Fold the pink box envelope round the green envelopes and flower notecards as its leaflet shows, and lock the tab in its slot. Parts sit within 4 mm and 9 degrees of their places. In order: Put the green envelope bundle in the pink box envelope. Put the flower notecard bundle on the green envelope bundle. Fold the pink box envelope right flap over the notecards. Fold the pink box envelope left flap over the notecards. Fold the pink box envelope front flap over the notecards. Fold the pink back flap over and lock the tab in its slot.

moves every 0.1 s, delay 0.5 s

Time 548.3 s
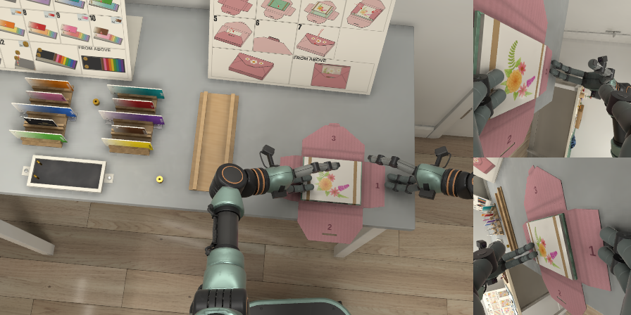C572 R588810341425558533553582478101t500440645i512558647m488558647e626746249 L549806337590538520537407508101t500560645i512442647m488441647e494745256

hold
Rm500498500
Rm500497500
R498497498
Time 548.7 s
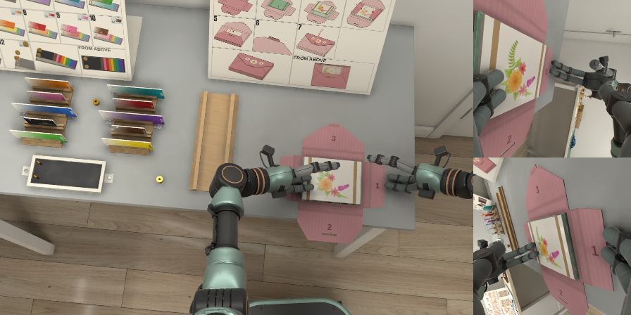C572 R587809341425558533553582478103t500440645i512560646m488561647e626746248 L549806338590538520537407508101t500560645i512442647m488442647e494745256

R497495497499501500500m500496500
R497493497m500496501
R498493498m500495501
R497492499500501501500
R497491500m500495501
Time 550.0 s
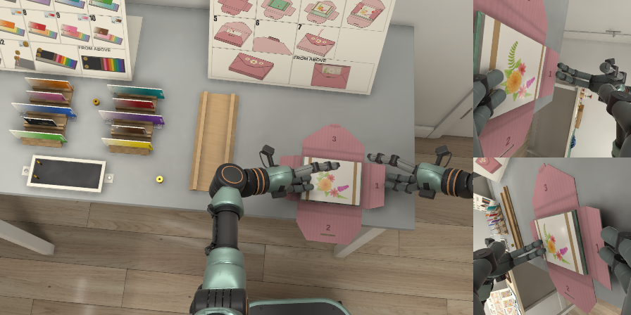C572 R586805340425558534553582477102t500440645i512559646m488559646e627746245 L549806338590538520537407508101t500560645i512441647m488441647e494745256

R489489501
R489491501
R488492501
R491494500
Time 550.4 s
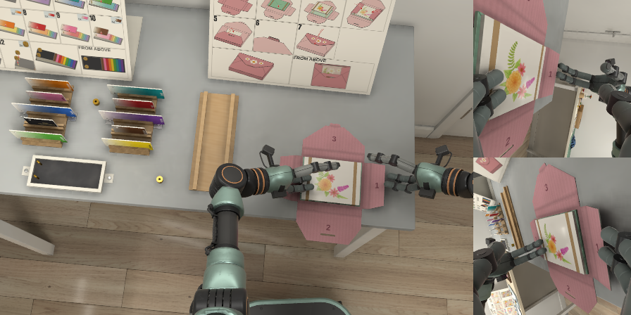C572 R586804340425558533553582477101t500440645i512559646m488559647e627746245 L549806338590538520537407508101t500560645i512441647m488442647e494745256

R496497500m500499500
hold
Rm500501500
hold
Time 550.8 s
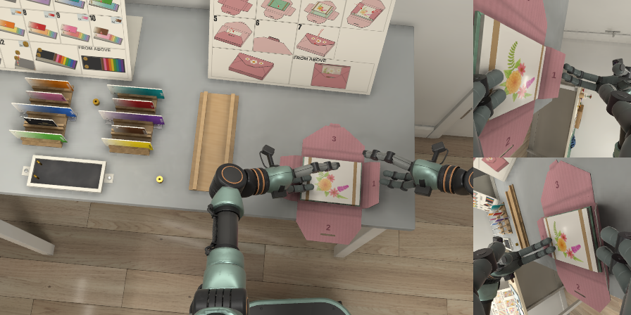C572 R582800341425558533553582477100t500440645i512559646m488556647e625747244 L549806338590538520537407508101t500560645i512441647m488441647e494745257

Rm500501500
Rm500501500
Rm500501500
R495498500m500501500
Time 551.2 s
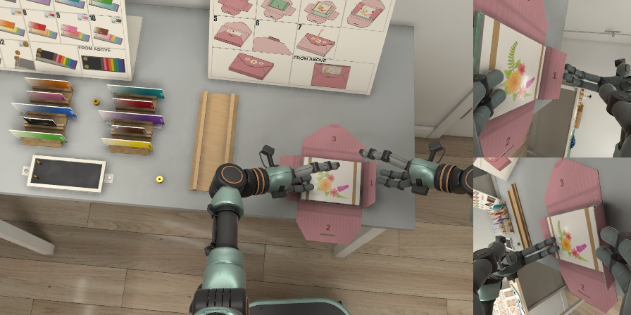C572 R580799341425557534552582477100t500440645i512559646m488556647e624747244 L549806338591537520537407508101t500560645i512441647m488441647e494745257

R490496500m500502500
R487496500501500502500
R487497500502500504500
R489501499503500507500
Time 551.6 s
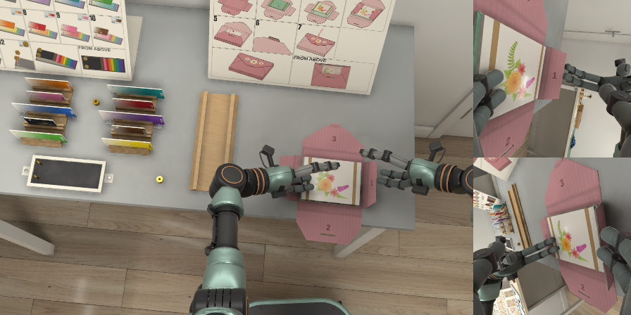C572 R580799341425557534552582477100t500440645i512559646m488557647e624747244 L549806338591537520537407508101t500560645i512441647m488441647e494745256

R489504499504500510500 Li500495499
R491507498505500512500
R491509498506500512500
R491510499505500510500
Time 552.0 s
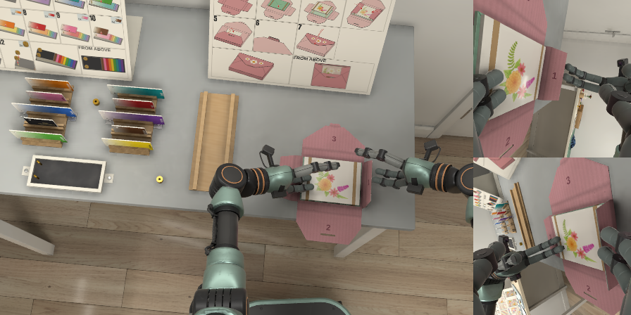C572 R577798341425556534551583478101t500440645i512559646m488558647e622748244 L549806338591537520537407508101t500560645i512441647m488441647e494745256

R490508500503500507500
R491506500m500500499
R492507499
R494506500
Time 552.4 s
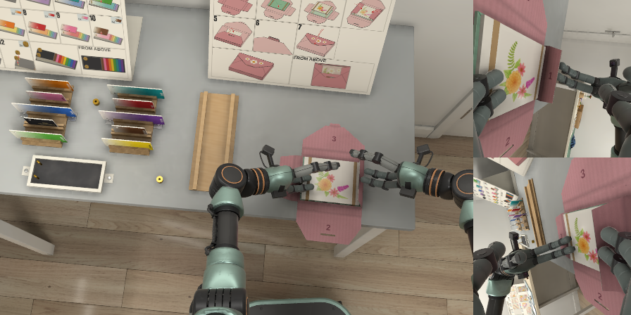C572 R573799341417543537539590483101t500440645i512559646m488559647e620748244 L549806338591537520537407508101t500560645i512441647m488441647e494745257

R495505501500500499500m500502500
R497506500
R498506500500500499500
R499504500m500502500 L499500498
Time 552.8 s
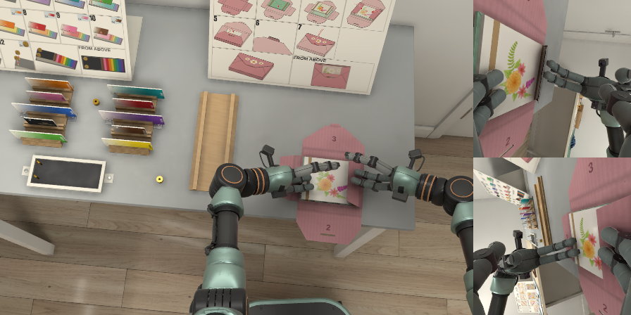C572 R569803341414534538532594486101t500440645i512559646m488558647e618748247 L549806338590538520537407508101t500560645i512441647m488441647e494745256

L498497498500501501500
R500501499 L495493499499501503500
Ri500502500 L490490502499502505500m500497499
Ri500503500m500504499 L483490508498501506500i500502501m500501500
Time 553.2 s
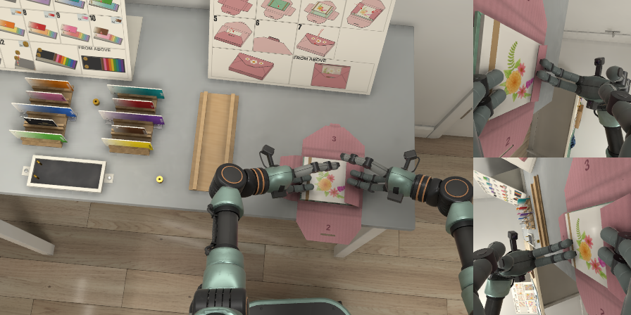C572 R567805341415535538533594486101t500440645i512558646m488558646e616748248 L549806338591537520537407508101t500560645i512441647m488441647e494745256

L475493513498501508500i500504501m500504501
L469498516498500509500m500504501
Rm500505499 L468503516498501509500
Ri500504499 L473508513499500508500m500502500
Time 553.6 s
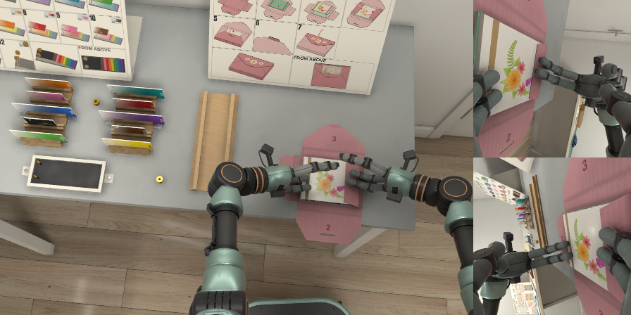C572 R567806341415536538533593486099t500440645i512557647m488557647e615748249 L548805337590540519539408508106t500560645i512437646m488437646e494746255

L480512508499500507500i500501500
L489513503
L496511501500500502500
L499509499
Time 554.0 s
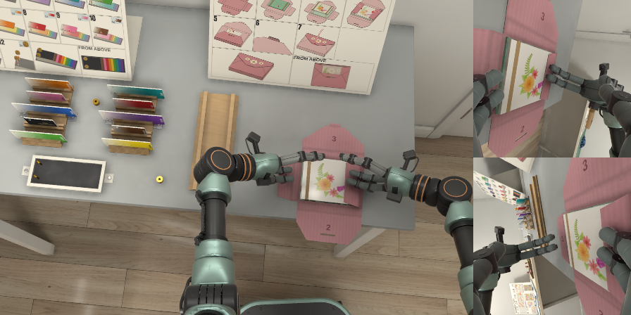C572 R567806341415536538533593486100t500440645i512557647m488557647e616748249 L537803343585550517549414510103t500560645i512440647m488440647e490745258

Ri500505499m500505499 L500505499
L501502500
Rm500506499
hold
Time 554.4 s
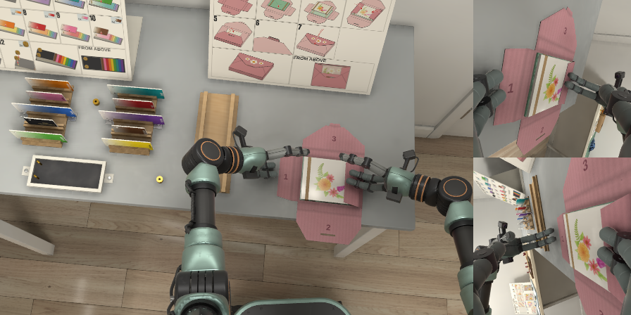C572 R567806342415536538533593486100t500440645i512557647m488558647e616748249 L530808346581557516556418511102t500560645i512441647m488441647e486743264

Li500498500
Lm500498500
L503500499
L505501499i500497500m500497500
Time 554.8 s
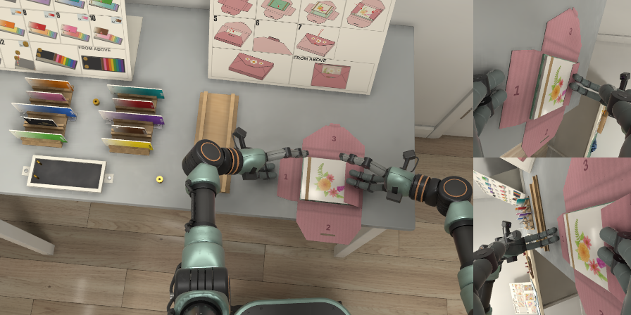C572 R567806341415536538533593486100t500440645i512558647m488558646e616748249 L530810346580557516556418511100t500560645i512443647m488443647e486743265

Ri500505500m500506500 L506501499
L505501499
L504500498i500496499
Ri500505499 L504500498m500497500
L504499498m500497500
L503498498
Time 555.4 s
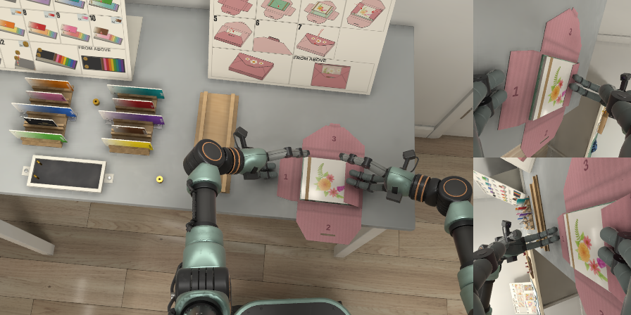C572 R567806342415536538533593486100t500440645i512558647m488558646e615748249 L531810346580558516557418511100t500560646i512443647m488443647e487743265

Rm500505498 L503498498i500499500
L502498498i500501500
Ri500505498 L502498498i500502500m500501500
Rm500506499
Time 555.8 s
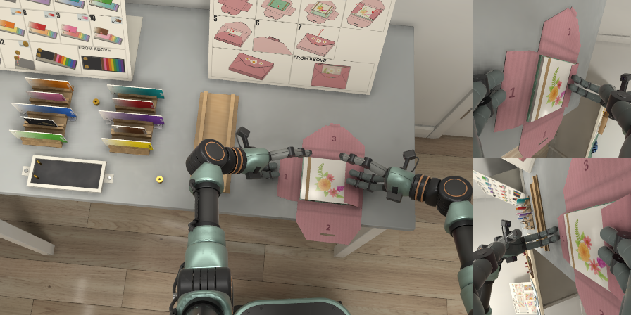C572 R567806341415536538533593486101t500440645i512558647m488559647e616748249 L532810346580558516557419511101t500560646i512441647m488441647e488743265

Lm500503500
Lm500504500
hold
Ri500505499 L501497499m500505501
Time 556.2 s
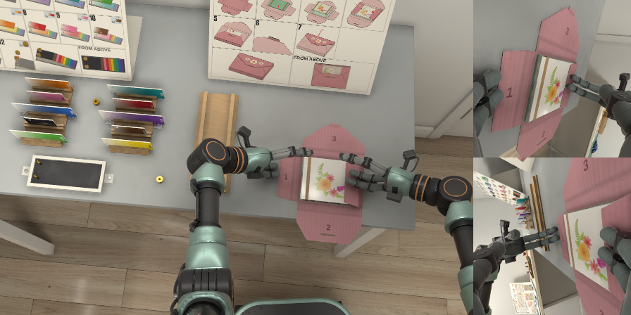C572 R567806342415536538533593486100t500440645i512558647m488558647e616748249 L532809346580558516557418511104t500560645i512440646m488439647e488743265

L501495499m500506501
L502494499
L502493499m500507501
L503492499
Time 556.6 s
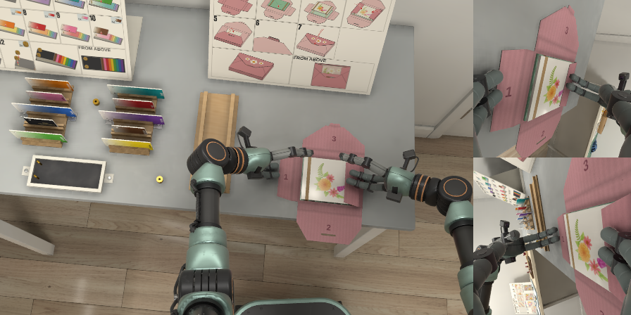C572 R567806342415536538533593486101t500440645i512558646m488558647e616748249 L533809346580558516557418511103t500560645i512441646m488438646e488743264

L504490498m500507502
L506489498m500507502
L507488498
Ri500505500 L509489499
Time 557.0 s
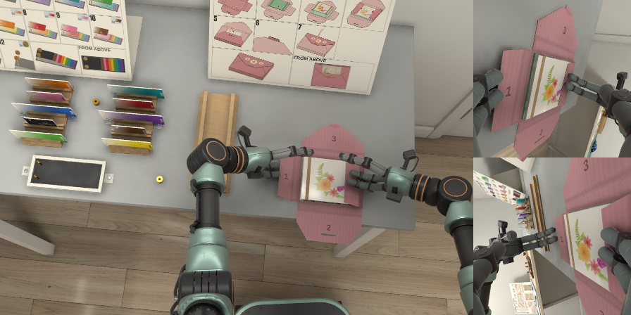C572 R567806342415536538533593486101t500440645i512559646m488559647e616748249 L533808346580558516557418511103t500560645i512441646m488439646e488743264

L511489498m500506501
L512490498
L511491499
L507494499m500501500
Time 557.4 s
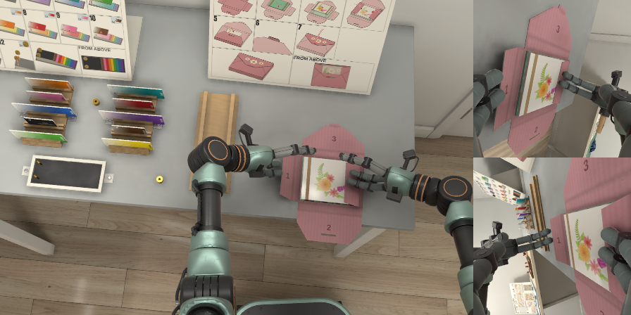C572 R567806342415536538533593486101t500440645i512559646m488559647e616748249 L534804346580558516557419511102t500560645i512441646m488441647e489744262

Ri500505499 L503497499
Lm500500499
Lm500499500
Lm500499500
